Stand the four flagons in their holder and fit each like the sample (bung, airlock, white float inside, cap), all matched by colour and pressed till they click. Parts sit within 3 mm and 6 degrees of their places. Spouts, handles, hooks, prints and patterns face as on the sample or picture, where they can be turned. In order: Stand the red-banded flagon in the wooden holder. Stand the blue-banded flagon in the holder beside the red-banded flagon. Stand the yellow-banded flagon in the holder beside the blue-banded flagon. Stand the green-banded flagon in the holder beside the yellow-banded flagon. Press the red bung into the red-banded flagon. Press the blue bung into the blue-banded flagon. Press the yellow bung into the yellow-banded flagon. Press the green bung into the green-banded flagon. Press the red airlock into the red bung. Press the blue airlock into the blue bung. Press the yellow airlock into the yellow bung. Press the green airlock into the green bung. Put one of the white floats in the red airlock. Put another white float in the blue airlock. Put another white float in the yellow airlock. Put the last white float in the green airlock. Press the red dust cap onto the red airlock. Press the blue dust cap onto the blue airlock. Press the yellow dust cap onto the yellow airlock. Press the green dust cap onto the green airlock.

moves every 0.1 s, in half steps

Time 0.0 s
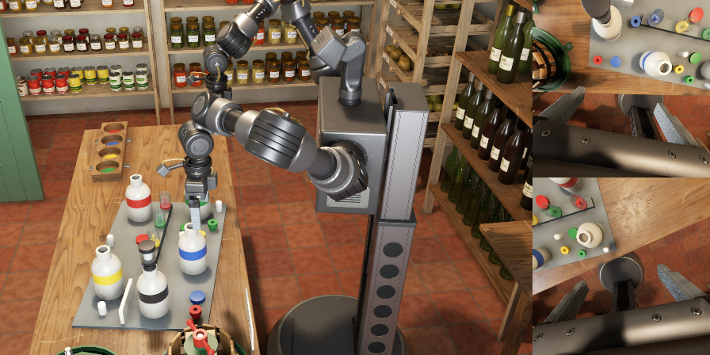C534 R462726655500600500507500600110e511629694 L458730543500600500507500600110e504650501

hold
R500496500 L500496500
R500488500e500490500 L500488500e500490500
R500478500e500476500 L500478500e500478500
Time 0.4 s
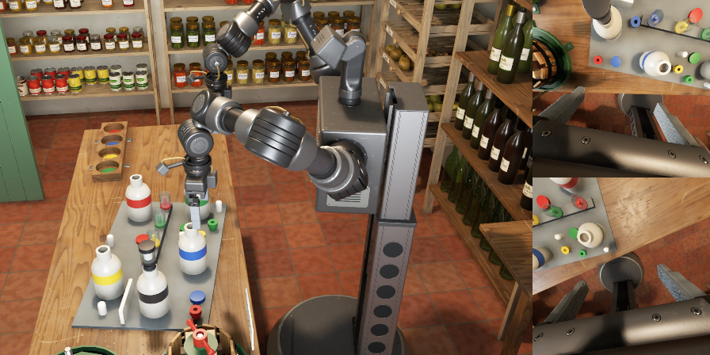C534 R461725655500600500507500600110e511628694 L458729543500600500507500600110e504650501

R501466502e498464501 L500466500e499464498
R503458501e500456500 L502458499e500456500
R502448499e503452501 L503448501e503452501
R500444500e506452500 L501444502e503450503
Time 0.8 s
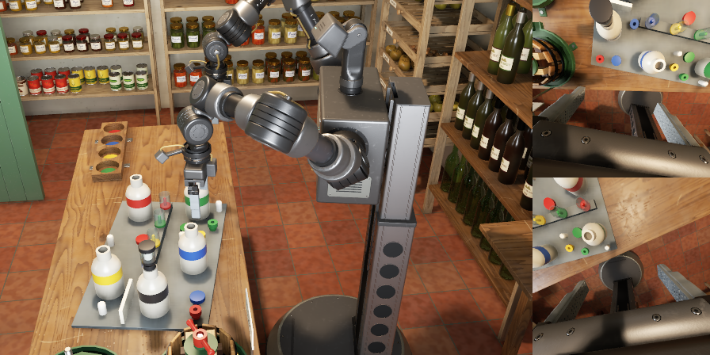C534 R462717655500600500507500600110e511620694 L458721543500600500507500600110e504641501

R500446500e504454501 L500448500e503452503
R500454500e502456499 L500454500e501456502
R500460500e498458501 L500458500e500458500
R500460500e498458501 L500458500e500458500
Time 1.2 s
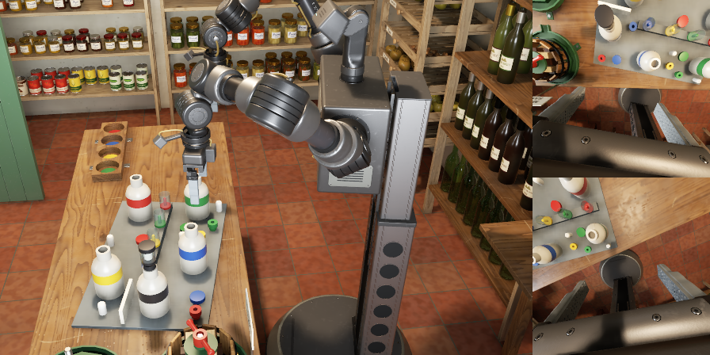C534 R462706655500600500507500600110e512610694 L458710543500600500507500600110e505632501

R500460500e498458501 L500460500e499458498
R500456500e500456500 L500456500e500456500
R501458502e500458500 L500458500e498458501
R501456502e500456500 L500456500e500458500
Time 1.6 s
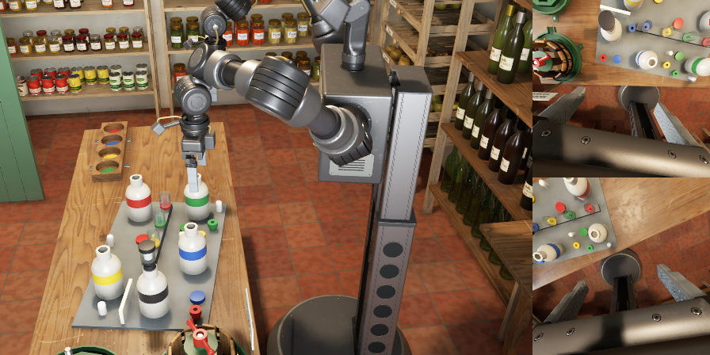C534 R462697655500600500507500600110e512602694 L458701543500600500507500600110e505623501

R500456500e500456500 L501456502e500456500
R500456500e500456500 L501456502e500456500
R500458500e500456500 L500458500e500456500
R500456500e500456500 L500456500e500456500
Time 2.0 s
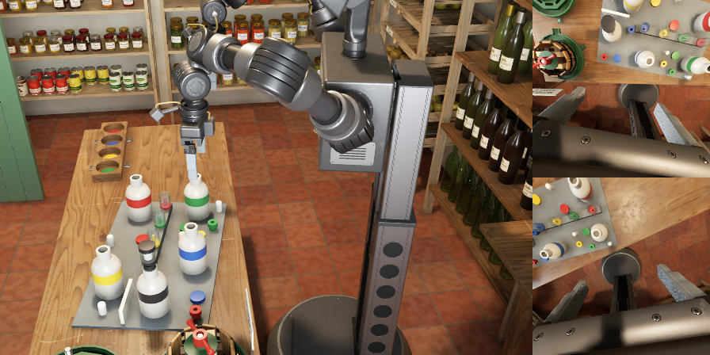C534 R462688655500600500507501600110e512592694 L458692543500600500507500600110e504614501

R500456500e500456500 L500456500e500456500
R500458500e500456500 L500456500e500458500
R500458500e500458500 L500458500e500458500
R500458500e500458500 L500458500e500458500
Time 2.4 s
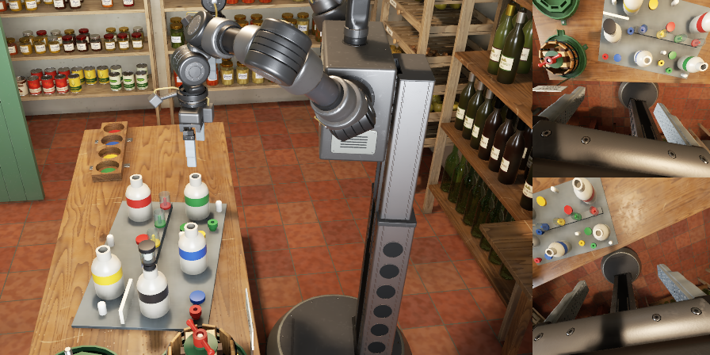C534 R462679655500600500507500600110e512584694 L458683543500600500507500600110e504605501

R500464500e496460501 L500464500e497460499
R503474501e494464500 L502474499e494468495
L500488500
R500496500 L500496500
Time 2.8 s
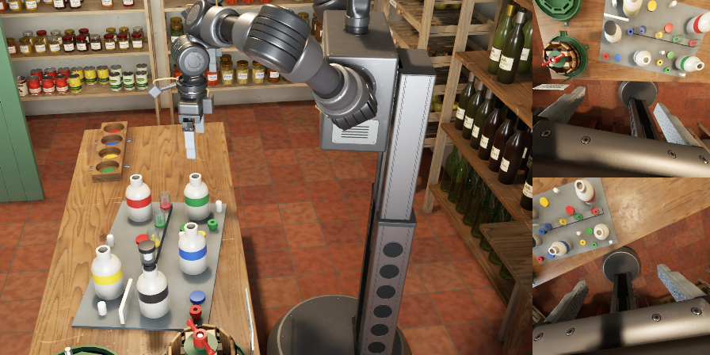C534 R462675655500600500507500600110e511577694 L458679543500600500507500600110e504599501

hold
hold
hold
hold
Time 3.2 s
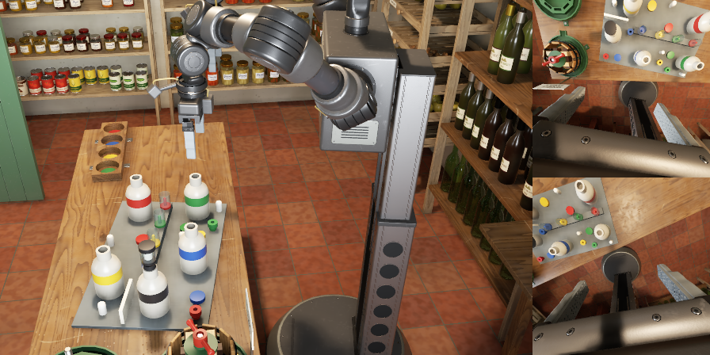C534 R462675655500600500507500600110e511577693 L458679543500600500507500600110e504599501

B500500502
B500500505
L500500500 B500500511
B500500517
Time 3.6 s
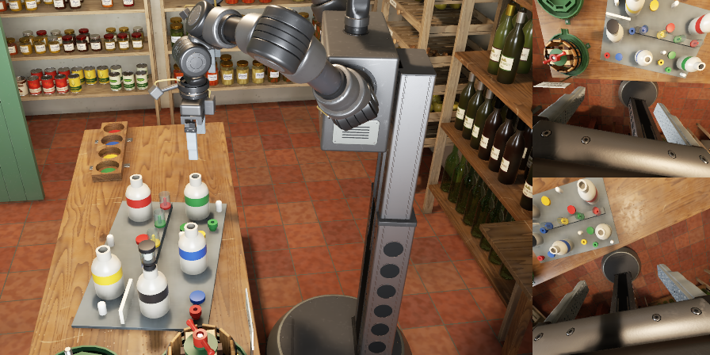C534 R461675653500600499504501600110e510577693 L460679541500600500504500600110e506599500

B500500524
B500500529
B500500534
L501500497 B500500539
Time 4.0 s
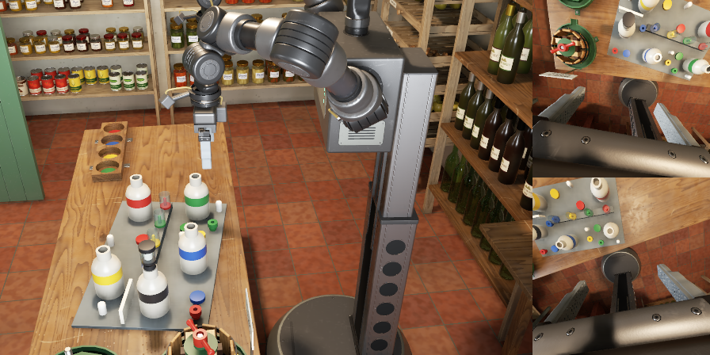C534 R459675642500600500495500600110e505577687 L468679531500600500495500600110e516599495

R499500498 B500500544
B500500549
B500500553
B500500558
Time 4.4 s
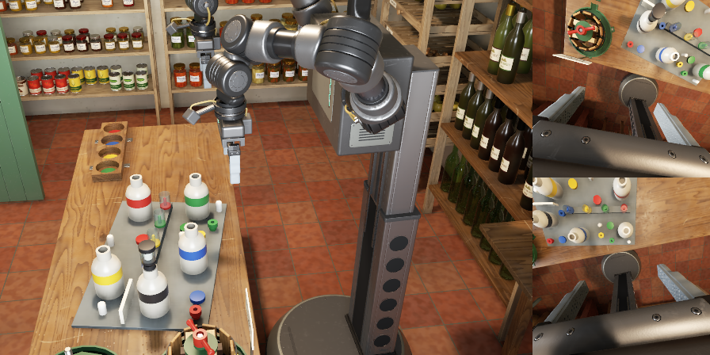C534 R457675625500600500480500598110e496577677 L483679516500600500480500598110e535599488

L504498499 B500500562
B500500566
B500500569
R502498499 B500500572
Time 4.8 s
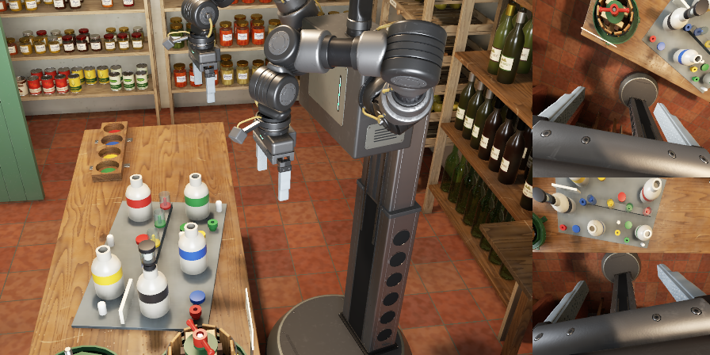C534 R458675605500600500464500593110e486577661 L503679502500600500464500593110e562599483

B500500575
B500500579
B500500581
B500500583
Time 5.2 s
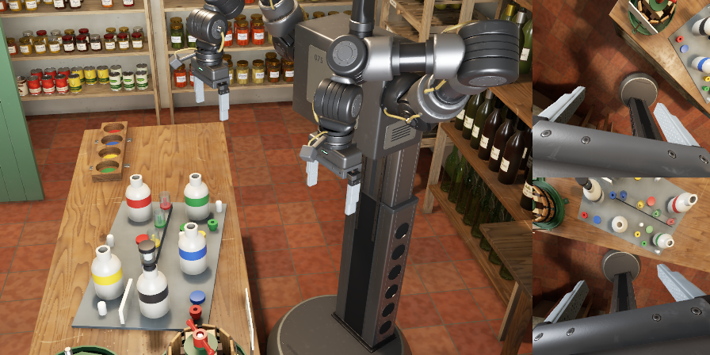C534 R466675576500600500441500580110e480577640 L536679488500600500440500580110e594599485

B500500584
B500500586
B500500587
B500500586
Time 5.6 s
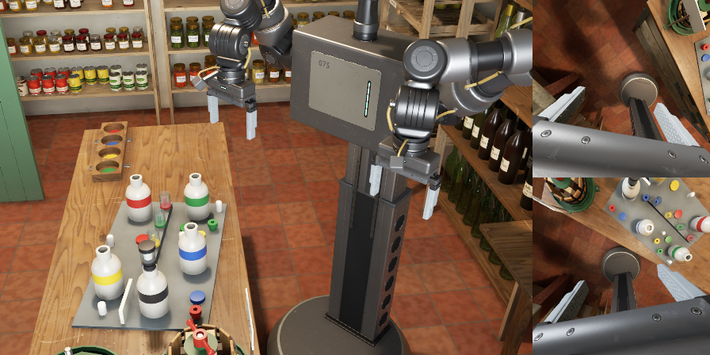C534 R481674550500600500422500563110e478577617 L571679484500600500422500563110e628599495

L501500502 B500500588
B500500586
R501500502 B500500587
B500500586
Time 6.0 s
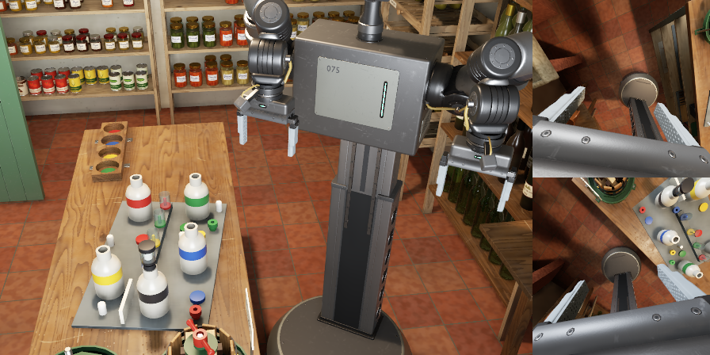C534 R503675530500600500408500540110e482577592 L607679489500600500408500540110e659599514

B500500583
B500500581
B500500579
B500500577
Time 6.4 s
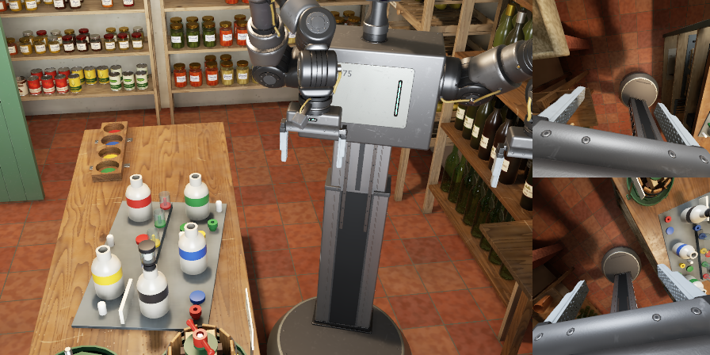C534 R524675517500600500402500520110e492577572 L635679499500600500402500520110e683599539

B500500574
B500500571
B500500567
B500500564
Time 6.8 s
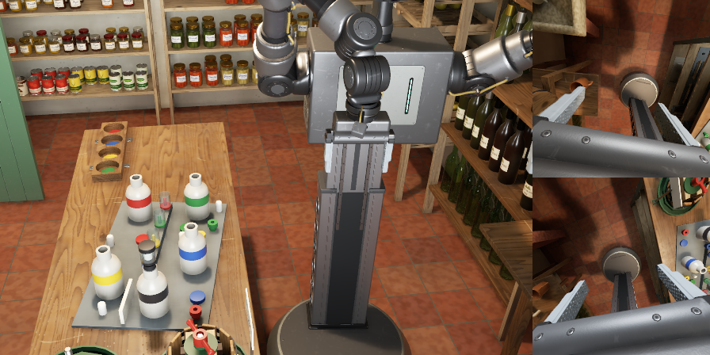C534 R548675510500600500400500498110e505577556 L659679516500600500400500498110e698599565

B500500561
B500500556
L497498499 B500500551
R498500501 B500500546
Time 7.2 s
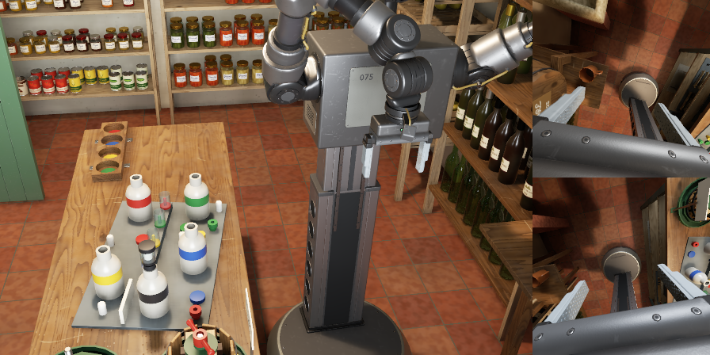C534 R569674507500600500402500480110e517577546 L678679534500600500402500480110e705599587

B500500542
B500500536
B500500531
R497500499 L497500499 B500500526
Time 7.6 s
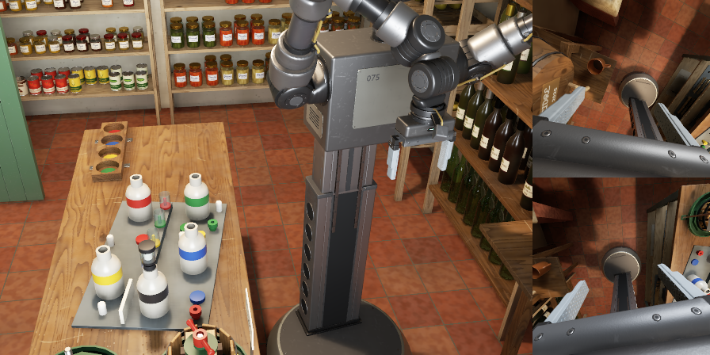C534 R581675508500600500405500470110e526577540 L686678546500600500405500469110e708599602

B500500520
B500500514
R496500499 L497500499 B500500508
B499500503
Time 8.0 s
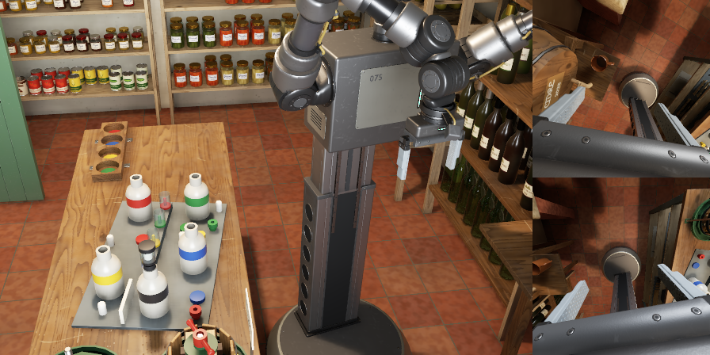C534 R585675508500600500406500466110e529577538 L689679550500600500406500466110e709599609

B492500500
B479500500
B465500499
B454500499
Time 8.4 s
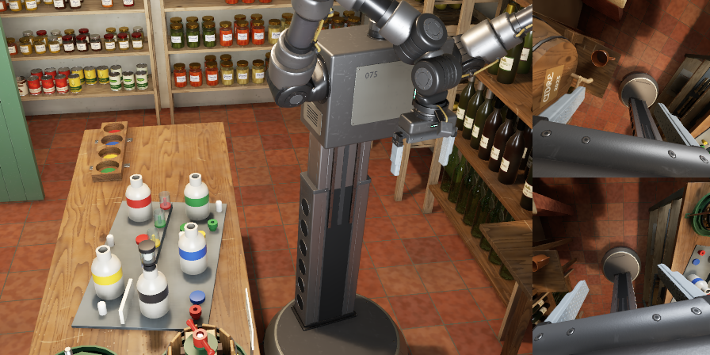C534 R582675516500600501406500466110e527577545 L685679558500600501406500466110e706599616

R495492518 B445500499
B440500500
B437500499
B441500499
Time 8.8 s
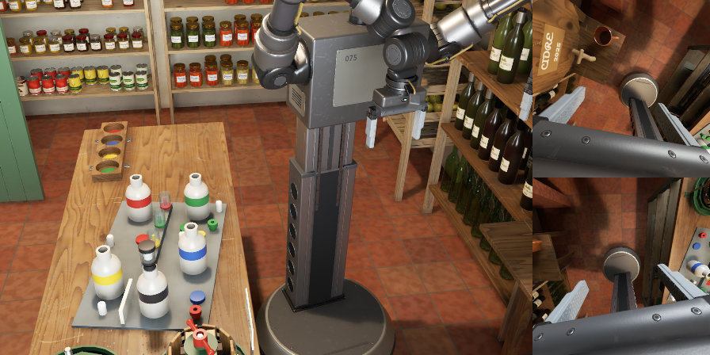C534 R572674543501600500406500466110e518577569 L676678585500600500406500466110e698599640

B446500499
B455500500
B466500500
B479500500
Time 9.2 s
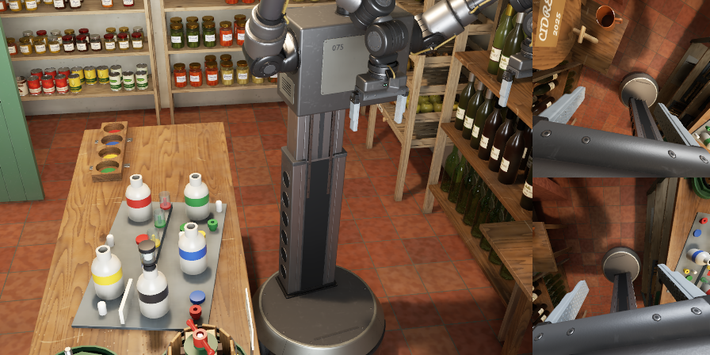C534 R566674560501600500406500466110e511577588 L669678602500600499406500466110e691599658

B492500498
B499500491
B501500478
R498502494 L500502492 B501500464
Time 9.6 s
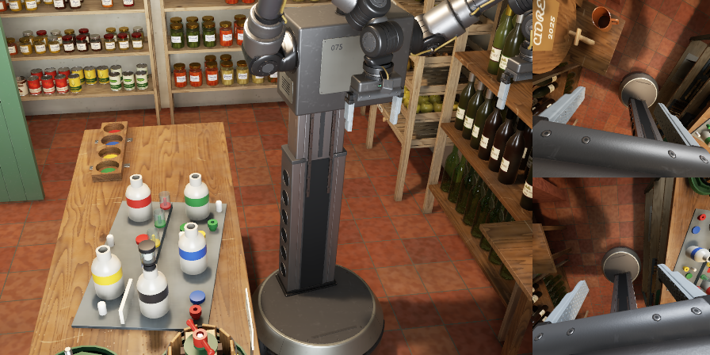C534 R562675559500600500404500470110e508577591 L667679596500600500405500470110e690599656

R492498502 B500500451
L490494503 B500500441
B500500434
R497500499 B500500428
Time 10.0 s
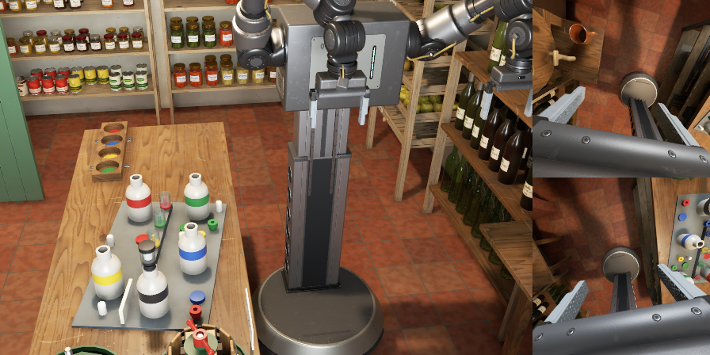C534 R540674560501600500401500488110e495577600 L650678577500600500401500488110e685599633

L501502496 B500500426
B500500425
R499500503 B500500428
B500500434
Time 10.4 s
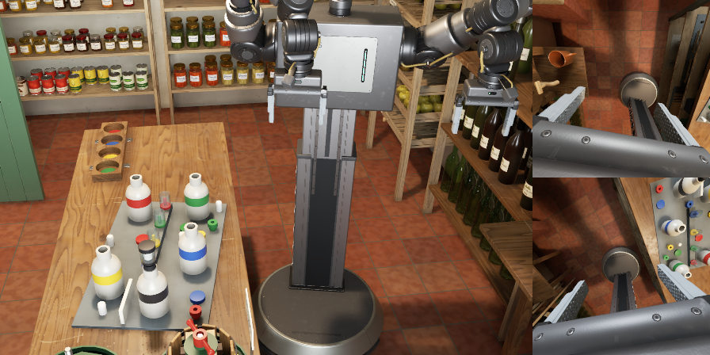C534 R515675565500600500401500510110e480577614 L627679557500600500401500510110e672599604

B500500442
R503498501 B500500452
L504500501 B500500464
B500500477
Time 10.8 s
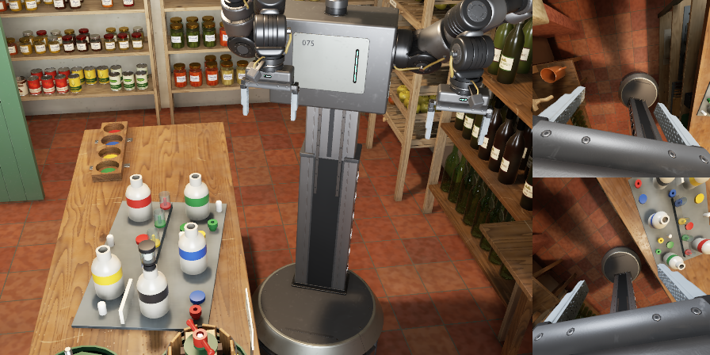C534 R502674571501600500403501522110e472577626 L611678549500600500403500522110e661599587

R506500498 L506502500 B500500490
L505500503
hold
hold
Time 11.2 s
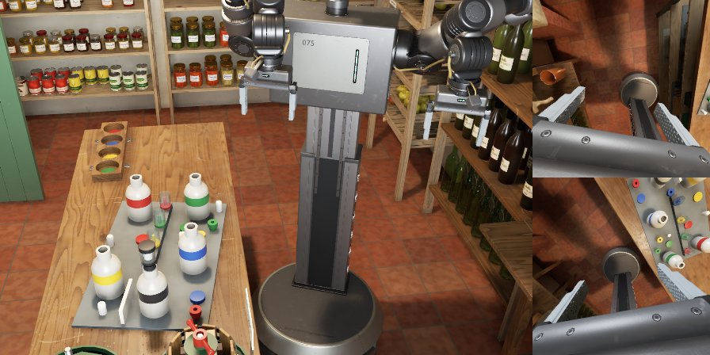C534 R501674571500600500403500524110e471577627 L610678548500600500403500524110e659599586

hold
hold
hold
R500500500500502500500
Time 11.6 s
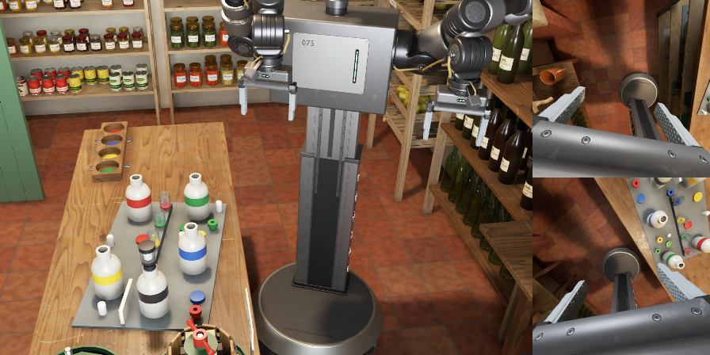C534 R500675571500600500403500524110e471577627 L610678548500600500403500524110e660599586

R499498498500506500500
R496498495499510498500
R493498492497516497500
R491500490497524497500
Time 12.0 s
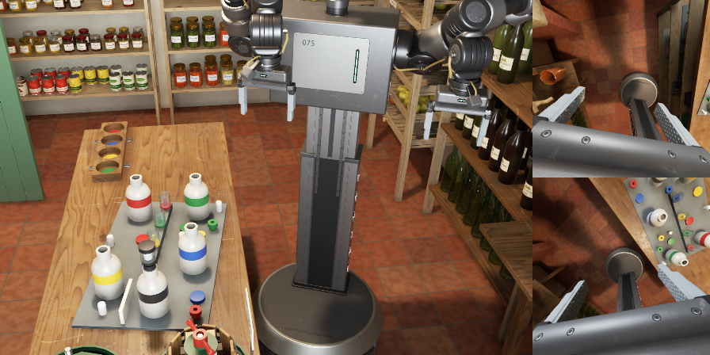C534 R500674570502600499406502533110e470577627 L610679548500600500403500524110e660599586

R489498487497530497500
R486498483496536495500
R484496482496540493500
R481498479496546493500
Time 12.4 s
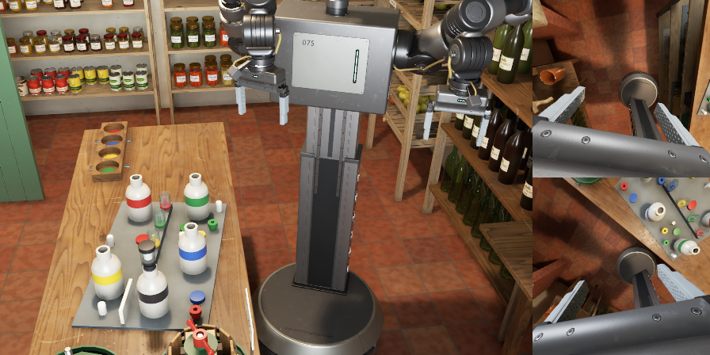C534 R497674567505600496418507556110e465579626 L610679548500600500403500524110e660599586

R478498476498554492500
R473498475497560490500
R471498474496564489500
R466498473498570488500
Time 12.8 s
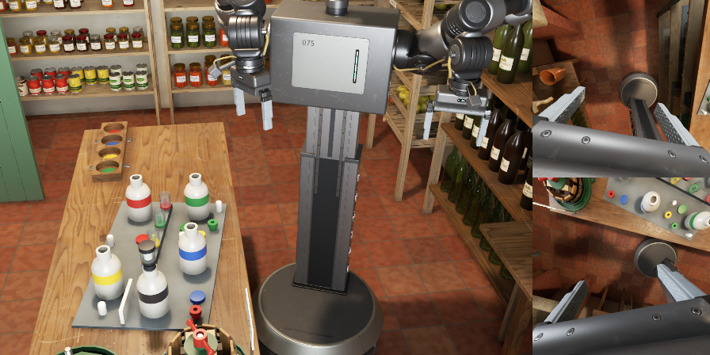C534 R492673562508599491444512582110e458582625 L610679548500600500403500524110e660599586

R462500472500574487500
R456502472500578487500
R452504473500582485500
R447506473501588483500
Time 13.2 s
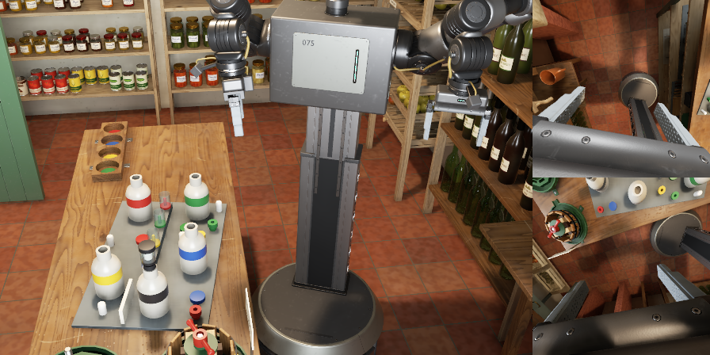C534 R483674556512598486497514599110e448586624 L610679548500600500403500524110e660599586

R442508474503592482500
R438512476505594482500
R433514479506598479500
R429516480506600479500
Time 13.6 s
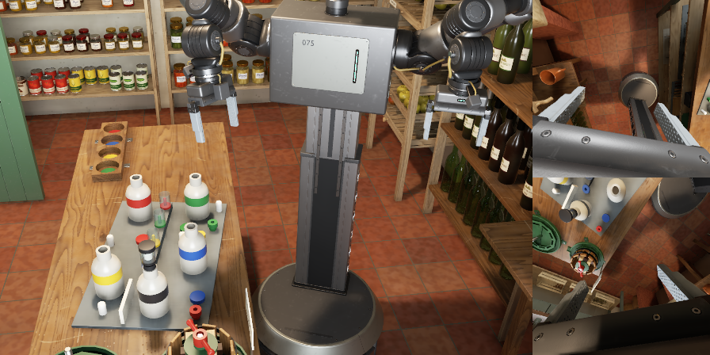C534 R471676551514597481561507579110e437593624 L610678548500600500403500524110e660599586

R424520486508604479500
R421524489510606478500
R416528493510608478500
R413530498510608478500
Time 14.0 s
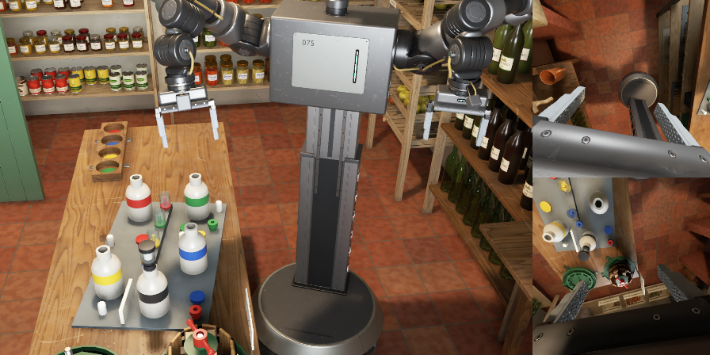C534 R452682549513596476599488507110e426602625 L610678548500600500403500524110e660599586

R413534504512608477500
R411536511512608477500
R411540516512608477500e456542520
R410540520512608479500e459540521
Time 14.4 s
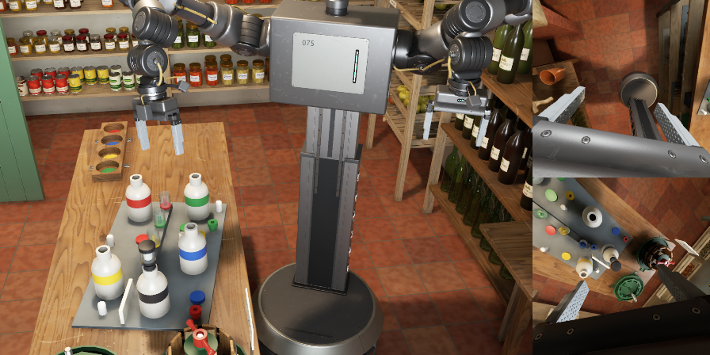C534 R434689551510596475573476436110e416611628 L610679548500600500403500524110e660599586

R412544528512608479500e460542521
R414546533513606481500
R418546538513602481500
R421546542514600483500
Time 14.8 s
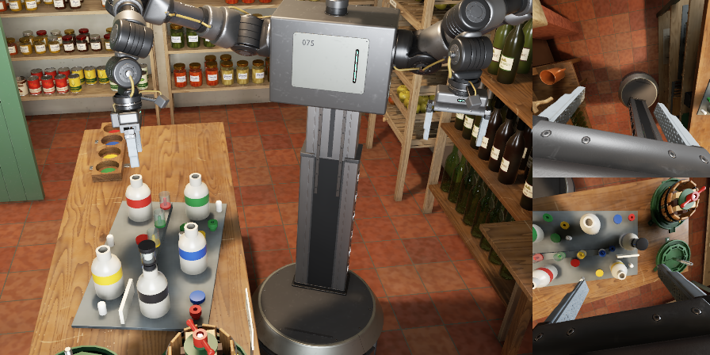C534 R416699558507597478505478403110e408620633 L610679548500600500403500524110e660599586

R424546545512598486500
R428546550513594488500
R431544553511592488500
R438544555512588490500
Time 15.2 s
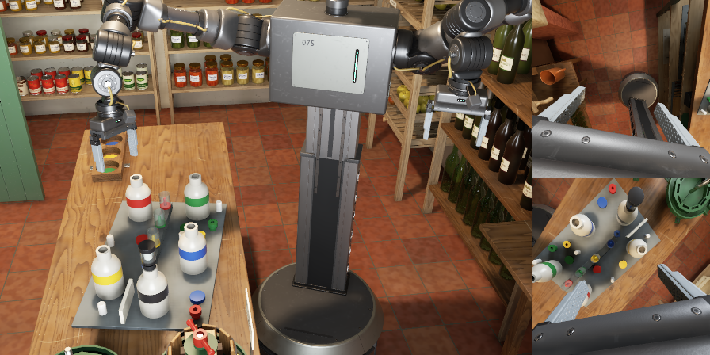C534 R402708568503599483442488419110e401629639 L610678548500600500403500524110e660599586

R440542555512584492500
R446540555512578492500
R450536555511574494500
R456534554510568497500
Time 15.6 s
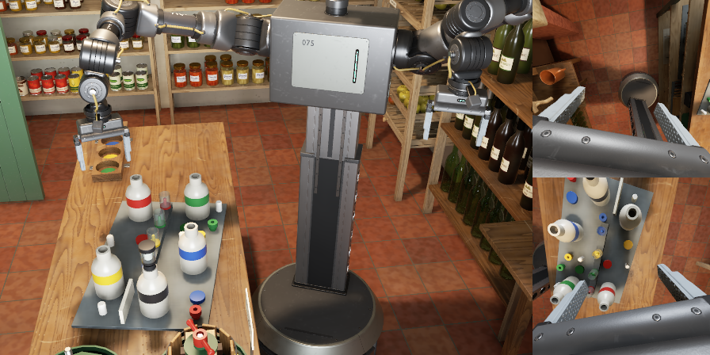C534 R391716579501600490408497461110e397636645 L610678548500600500403500524110e660599586

R463530549510562497500
R467528548510556497500
R470522545508550498500
R475522541506544500500
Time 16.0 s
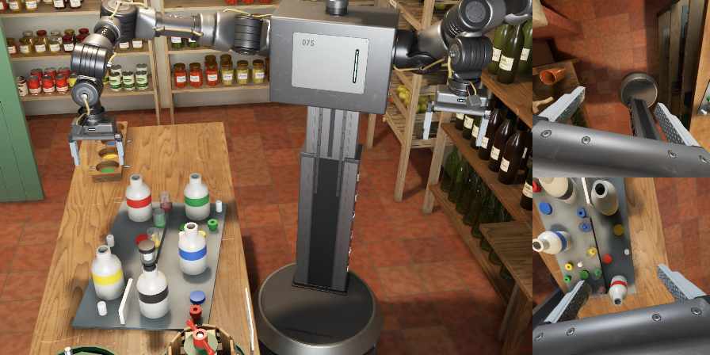C534 R384722589501600496400501500110e395641649 L610678548500600500403500524110e660599586

R480518536506538500500
R484514528506530500500
R486510523504524501500
R491508518502518499500
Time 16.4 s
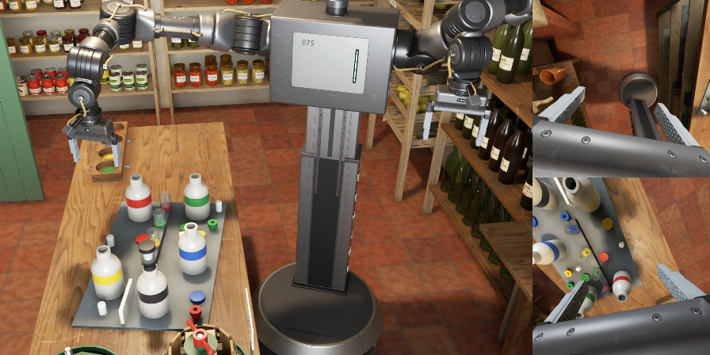C534 R381725595500600499402500521110e394643652 L610678548500600500403500524110e660599586

R495506512502512499500
R497502505
hold
hold
R503502501500500500460
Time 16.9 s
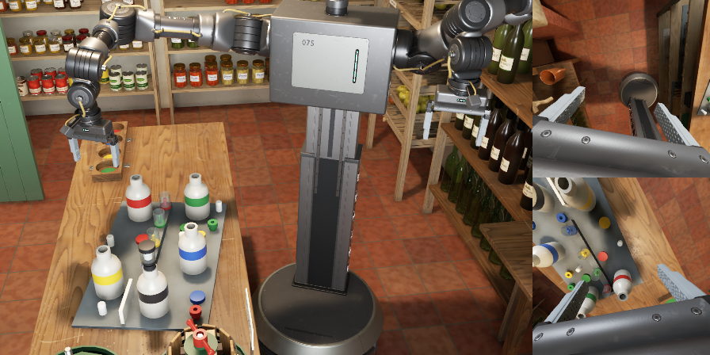C534 R380725596500600500403500524110e393644653 L610678548500600500403500524110e660599586

R509512516496506501460
R516526531492514502460
R523536545490524503460
R526542550489530504469
